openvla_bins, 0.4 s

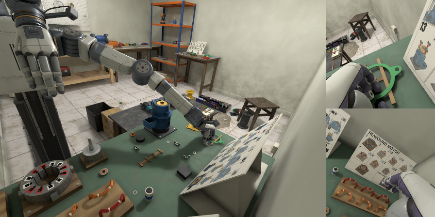R -290 -70 405, -6 88 48, 59 42 -69, 96, tips 15 -12 123, 21 106 124, 4 106 125, -13 107 122, -28 104 102. L 255 186 821, 15 94 31, -68 32 -66, 9, tips 18 -29 107, 18 -64 107, 6 -43 74, -10 -40 66, -21 -39 60. Base. Camera 537, 6 -88 -48

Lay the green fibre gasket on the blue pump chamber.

128 128 128 128 128 128 255 128 128 128 128 128 128 128 128 128 128 128 128 128 128 128 128 128 128 128 128 128 0 128 126 128 129 134 128 128 128 128 128 128 128 128 128 128 128 128 128
